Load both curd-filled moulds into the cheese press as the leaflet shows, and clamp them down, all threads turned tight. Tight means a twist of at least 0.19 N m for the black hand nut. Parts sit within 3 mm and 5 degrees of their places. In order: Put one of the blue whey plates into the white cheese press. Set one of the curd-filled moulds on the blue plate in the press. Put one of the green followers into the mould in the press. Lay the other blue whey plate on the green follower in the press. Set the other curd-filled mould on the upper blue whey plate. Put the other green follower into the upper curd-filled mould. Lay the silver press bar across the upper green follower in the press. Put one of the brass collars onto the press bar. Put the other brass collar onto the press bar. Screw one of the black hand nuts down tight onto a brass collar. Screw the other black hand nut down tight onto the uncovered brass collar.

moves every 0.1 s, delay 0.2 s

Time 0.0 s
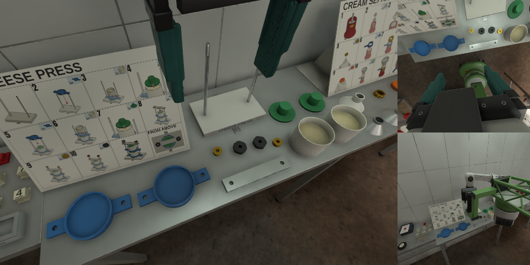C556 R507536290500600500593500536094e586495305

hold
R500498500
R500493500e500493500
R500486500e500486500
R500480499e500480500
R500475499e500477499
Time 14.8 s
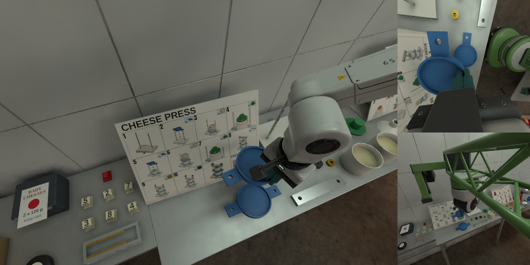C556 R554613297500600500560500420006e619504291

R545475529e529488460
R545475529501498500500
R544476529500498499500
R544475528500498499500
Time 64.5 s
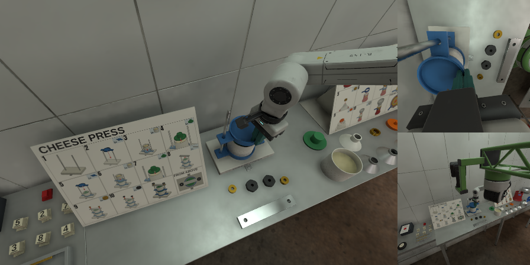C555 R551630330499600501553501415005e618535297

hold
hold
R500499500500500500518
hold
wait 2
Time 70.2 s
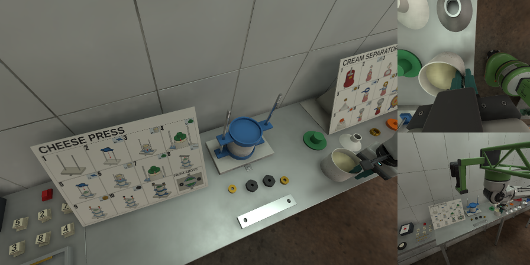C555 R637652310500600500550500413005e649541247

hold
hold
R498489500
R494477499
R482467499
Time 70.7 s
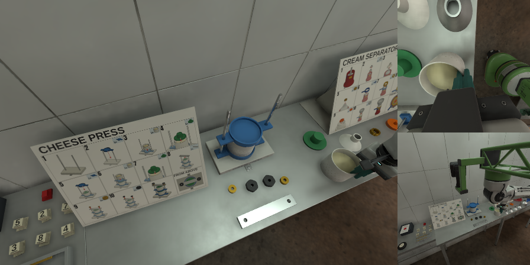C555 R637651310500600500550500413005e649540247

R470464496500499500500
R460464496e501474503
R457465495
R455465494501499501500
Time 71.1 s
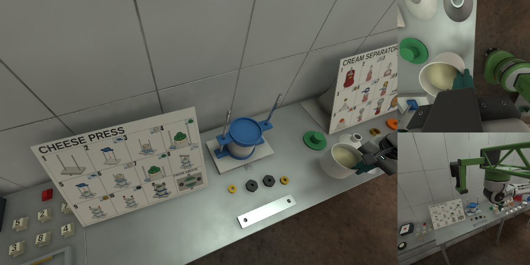C555 R626637309501600499551499414005e650529247

R454465494
R453468494500499501500
R452471494500499501500
R450474494
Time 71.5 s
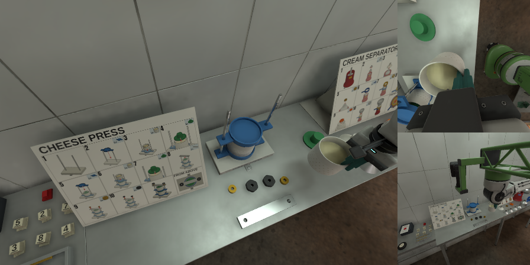C555 R607623306501600500552500414005e649519252

R448476494500499501500
R447479493
R447483494501499500500
R447486499501499500500
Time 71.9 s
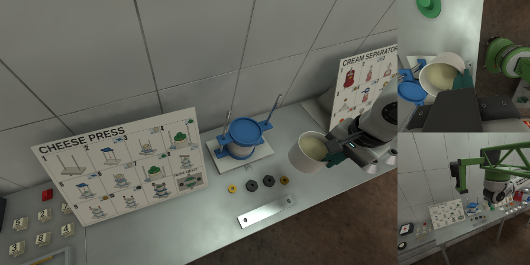C555 R586614304500600499553499415004e644513263

R448489505500498501500e477507540
R456492513e477510536
R466496520e478508531
R474499526
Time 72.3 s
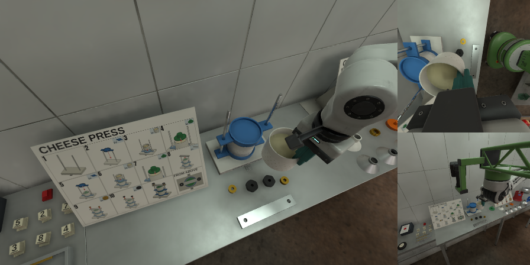C555 R565609306501600499554499416004e634515279

R479501529
R483503532
R485504533
R487504532
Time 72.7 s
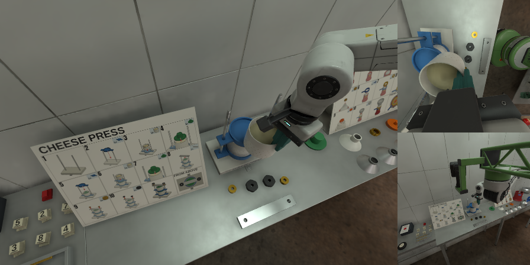C555 R556610317501600499554499416004e626518290

R489503529
R492502522
R495500514
R498499507
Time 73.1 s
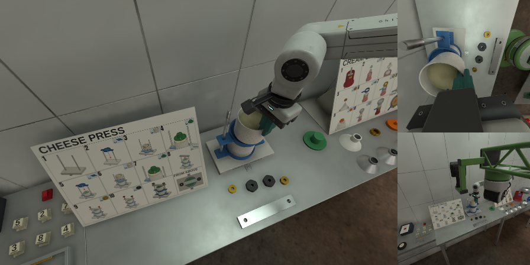C555 R551612329500600499554499416004e619522296

hold
hold
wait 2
R500498500501500501500
hold
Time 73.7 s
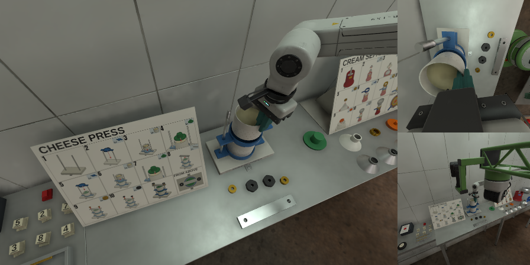C555 R550612331500600499554499416004e618522297

hold
R500499500501500500500
R500501500
R500503500
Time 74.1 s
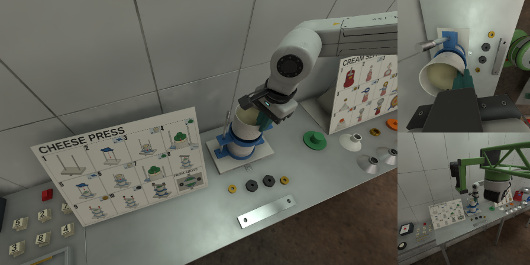C555 R550612331500600500554500416004e618522297

R500504500
R500504500
R499503500
R499503500
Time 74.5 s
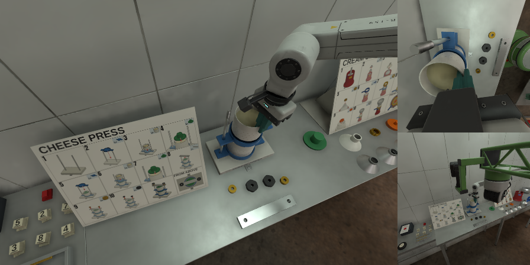C555 R551615331500600500554500416004e618523297

R500504500
R500504500
R500504500
R500503500501500500500
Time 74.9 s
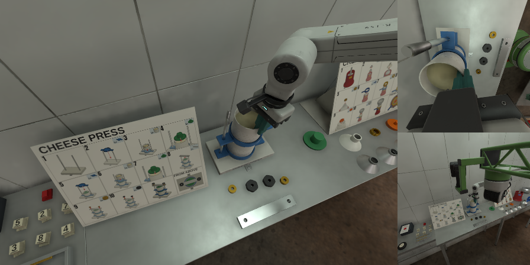C555 R550617331500600500554500416004e618525297

hold
R500499500
hold
hold
R500498500
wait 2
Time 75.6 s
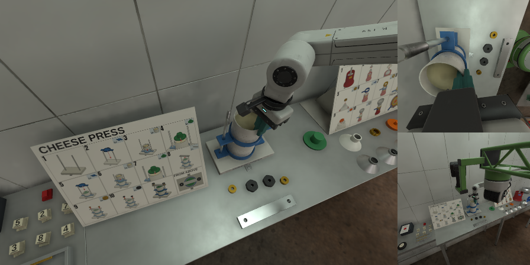C555 R550618331500600500554500416004e618525297

hold
R500499500500500500519
hold
hold
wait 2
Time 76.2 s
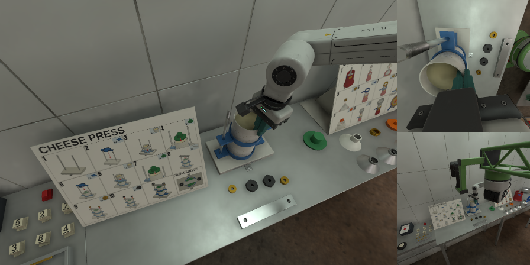C555 R550618331501600500554500416015e617525298

hold
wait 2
R500488500
R501477499
R503474494
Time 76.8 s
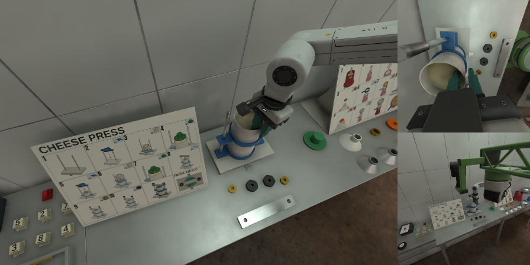C555 R550617331500600500554500416023e618524297

R504480487
R510486475
R516491467500500500534
R523498473
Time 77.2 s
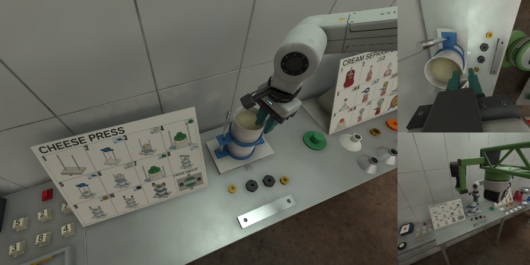C555 R552608328500600500554500416023e622517294

R528506486
R535515502499501500500
R540522515
R543525522500501500500
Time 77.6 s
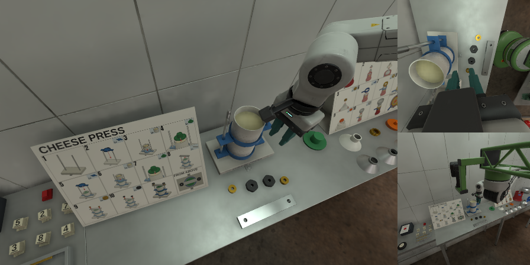C555 R562608319500600501554500416035e630517285

R543526523500501500500
R544525524
R543526524500501500500
R544526524
